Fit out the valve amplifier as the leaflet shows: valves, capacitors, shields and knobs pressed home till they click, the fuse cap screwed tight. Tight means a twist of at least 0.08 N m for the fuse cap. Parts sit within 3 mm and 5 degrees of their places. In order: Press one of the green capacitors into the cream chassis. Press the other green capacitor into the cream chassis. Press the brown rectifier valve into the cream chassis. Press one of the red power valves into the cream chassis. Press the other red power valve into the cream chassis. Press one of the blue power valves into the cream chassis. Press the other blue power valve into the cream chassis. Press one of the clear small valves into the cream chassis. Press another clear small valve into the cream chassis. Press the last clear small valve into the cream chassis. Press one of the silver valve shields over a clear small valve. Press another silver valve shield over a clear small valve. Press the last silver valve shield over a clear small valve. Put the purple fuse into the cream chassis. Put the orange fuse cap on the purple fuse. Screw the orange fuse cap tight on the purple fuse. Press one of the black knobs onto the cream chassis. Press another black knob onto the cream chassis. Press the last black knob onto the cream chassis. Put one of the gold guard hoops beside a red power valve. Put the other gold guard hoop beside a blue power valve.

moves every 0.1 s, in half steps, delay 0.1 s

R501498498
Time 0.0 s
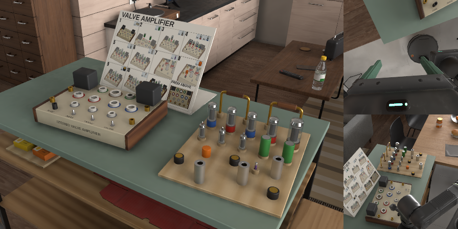C530 R342578506500600500568500427110e360498418

B502498497
B508492487
B515485475
B522477463
B528470452
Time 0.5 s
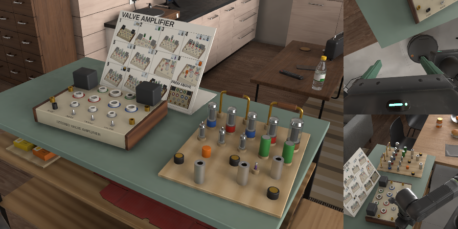C530 R355577506500600500564500423110e366497417

B533464442
R504500499 B537460435
B540456429
B542454426
B543453425
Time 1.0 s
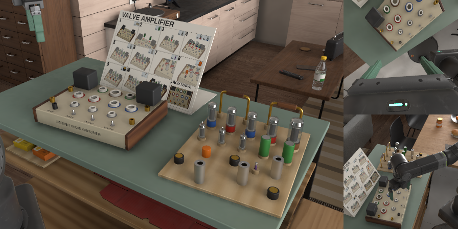C530 R412578500500600500544500410110e400497411

B542453426
B540455429
B537459434
B533464441
B528470451
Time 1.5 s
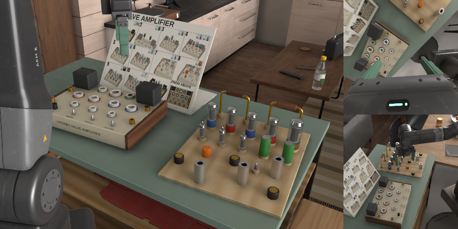C530 R473578476500600500518500402110e438498393

B522477462
B516484473
B509491485
hold
hold
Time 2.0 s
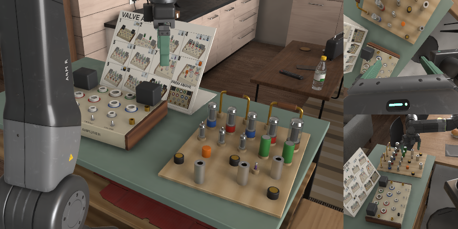C530 R495578461500600500508500400110e454498381

hold
hold
hold
R516508496500498500500
R534520496500494500460
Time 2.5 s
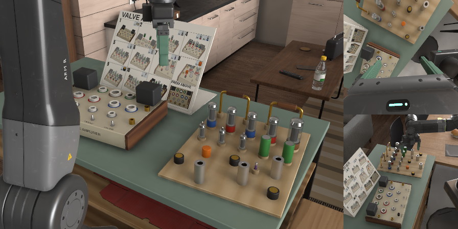C530 R495578462500600500508500400110e453498382

R554534493500484500460
R570544492500474500460
R578548492500468500460
R581550493500466500462
R580550491502466500500
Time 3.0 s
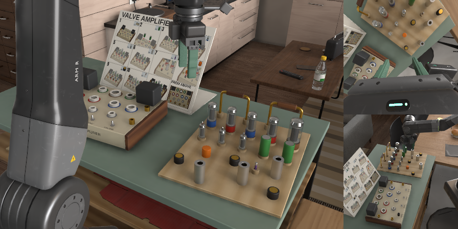C530 R512589460499600500529500404054e460500389

R580548491502466500500
R578548492500466498500
R578550492500466498500
R578550492500464500500
R578550492500464500500
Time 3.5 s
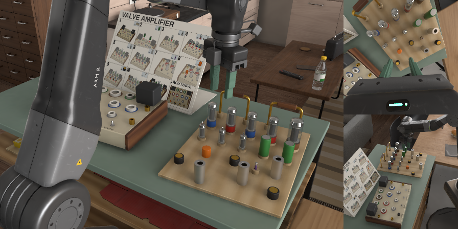C530 R534603459499600500559500419045e473506399

R578552492501466498500
R576554492501466498500
R572556493500466500500
R568558494500468500500
R556554495501472498500
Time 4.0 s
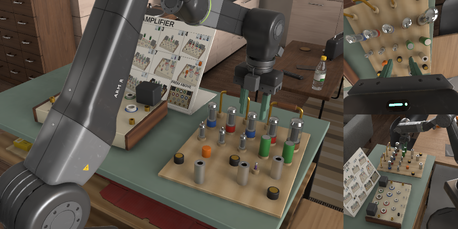C530 R555618457499600500582501443045e489515407

R542548494501476498500
R523536494500486498500
R509526496500494500500
R502512500
hold
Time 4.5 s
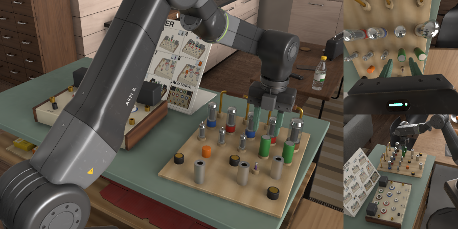C530 R564629456499600500590501456045e498523412

R498498499
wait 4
R497496497
hold
hold
hold
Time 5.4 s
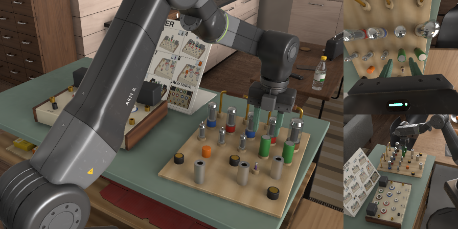C530 R564629456499600500590501455045e498523412

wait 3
R501512498500500498500
R503528497
R503540497500502500500
R501542498
R500534498
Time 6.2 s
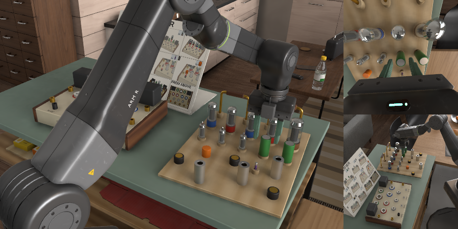C530 R565636456500600500589500455045e500526414

R498524499
R497512497
hold
hold
R500496498500500498460
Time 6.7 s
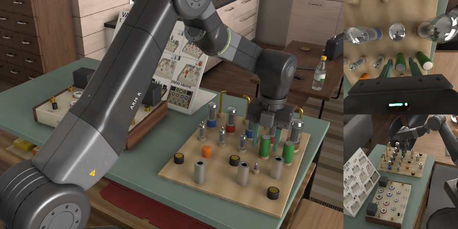C530 R565641456500600500589500455045e502528415

R500498500500500498460
R498498499500500500460
R498498499
R498498499502500500466
hold
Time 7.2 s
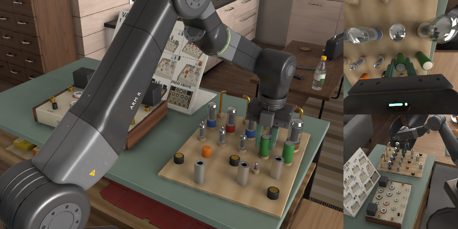C530 R565641456500600500589500455027e501528415

R500498498500500500500
hold
hold
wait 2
R498476499
R496452499
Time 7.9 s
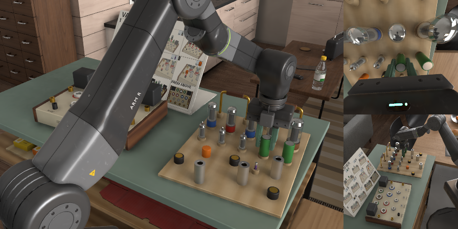C530 R565641456500600500589500455027e502528415

R489428498
R482416500
R464416504
R448430508
R431452514
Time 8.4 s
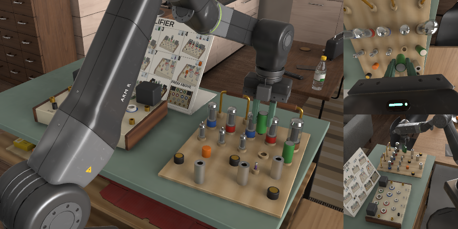C530 R559621457501600500589499455027e494519410

R416474520
R403488525
R396492529
R394494531
R395496535
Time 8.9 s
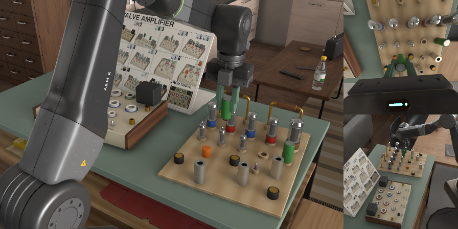C530 R534616464501600500589499455027e479511407

R397496541
R397496543
R400496544
R402496548
R404496554
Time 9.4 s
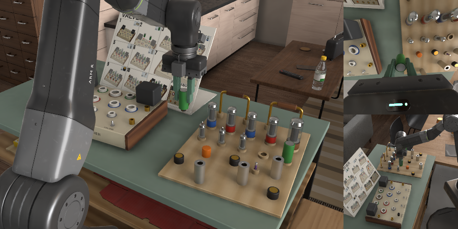C530 R504615478501600500589499455027e463509409

R405496558
R407498559
R410496562
R412498564
R415498567
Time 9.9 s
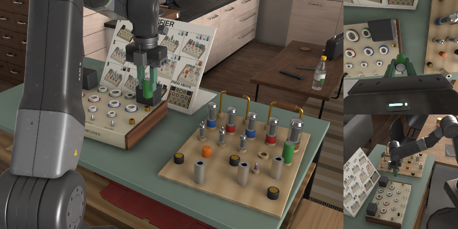C530 R481614493501600500589499455027e455511416

R418498571
R421498572
R421500574
R424502578
R429504581
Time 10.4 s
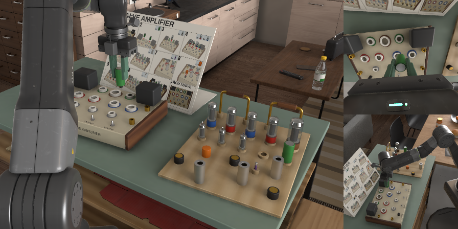C530 R458614514500600500589499455027e446519428

R433504580
R443506571
R454510558
R468512540
R483512525
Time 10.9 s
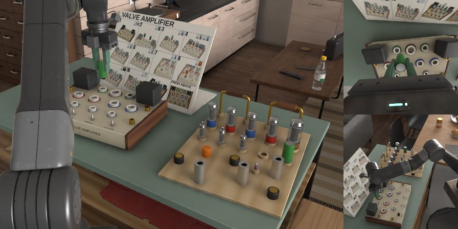C530 R442617534500600499589499455027e437534443

R494506510
hold
hold
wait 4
R504500499
hold
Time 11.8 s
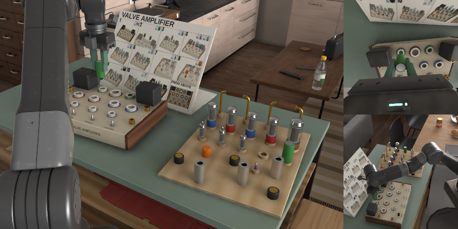C530 R441618536500600500589500455027e436538446

R503498497
hold
hold
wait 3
R500516498
R500534498
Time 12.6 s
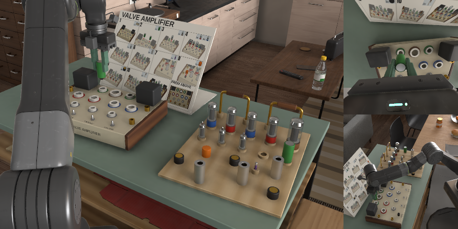C530 R441618536500600500589500455027e436538446

R500540498
R501538498
R501532498
R501524498
R501526498
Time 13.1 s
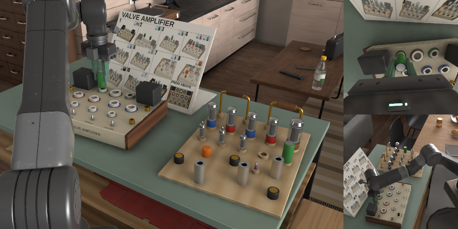C530 R441627536500600500589500455027e436541448

R501532498
hold
R501522498
hold
hold
R501512498
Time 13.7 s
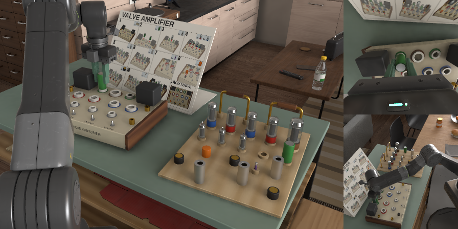C530 R441629536500600500589500455027e436542448

R501502498500500500517
R501500498
hold
hold
R501492498
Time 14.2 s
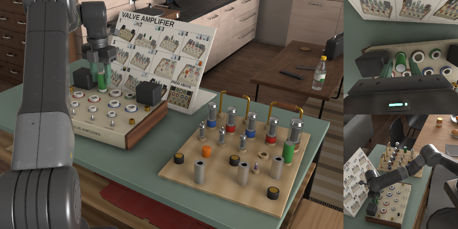C530 R441629536500600500589500455044e436541448

R501476496
R503456495
R512436491
R525428484
R541438474
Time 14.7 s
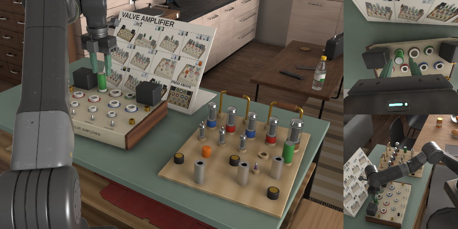C530 R443619535500600501589500455044e437538445

R555458464
R569478455
R582494448
R589504444
R591508441
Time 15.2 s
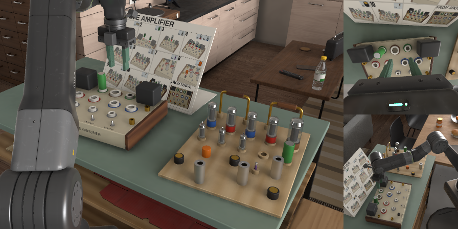C530 R461611523500600501589500455044e445527436

R591508441
R593508441
R593508441
R591508441
R591508441
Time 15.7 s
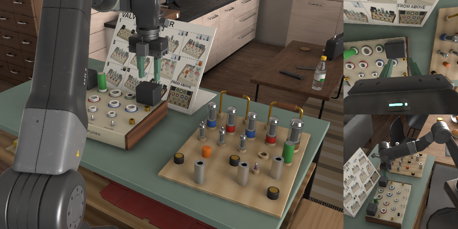C530 R488614506500600501589500455044e458518426

R591508441
R591508441
R590510439
R590508439
R591508441
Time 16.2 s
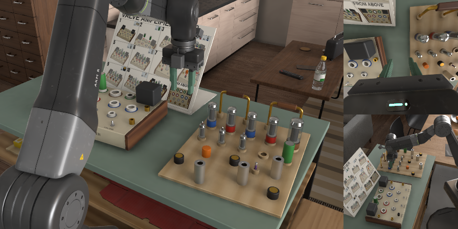C530 R511617491500600501589500455044e467516421

R589508442
R589510442
R591510441
R591510441
R589510442
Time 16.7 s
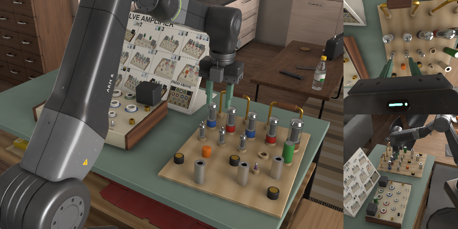C530 R536620476500600501589500455044e480517416

R589510440
R589512440
R589512442
R587514442
R586516445
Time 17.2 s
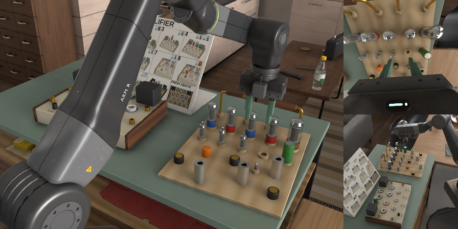C530 R561623460500600501589500455044e493520412

R575516451
R560516459
R538514470
R523512482
R510508491
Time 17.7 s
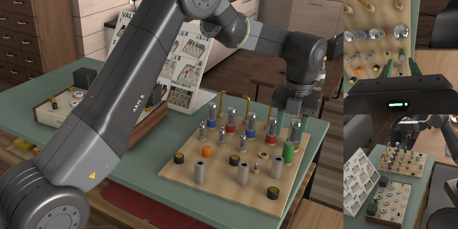C530 R578628449500600501589500455044e505526409

hold
hold
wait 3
R496496499
hold
hold
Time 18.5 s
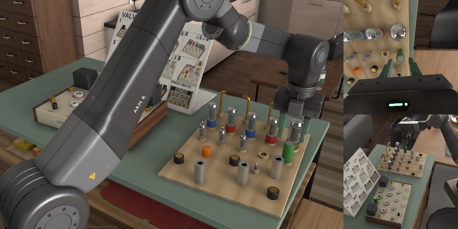C530 R578629449500600500589500455044e506527409

hold
R498514499
R500532498
R500542498
R498544499499500502500
R498536499
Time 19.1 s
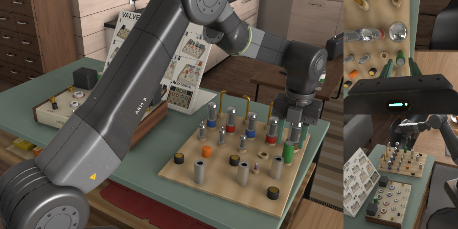C530 R579635449500600500589500455044e508529411

R498524499
R497510497
hold
R500498498
R500498498501500498460
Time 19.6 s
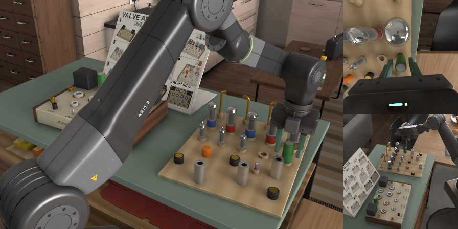C530 R578641449499600500589500455044e510532412

R500498498501500498460
R498498499500500500460
hold
hold
R498498499500500500473
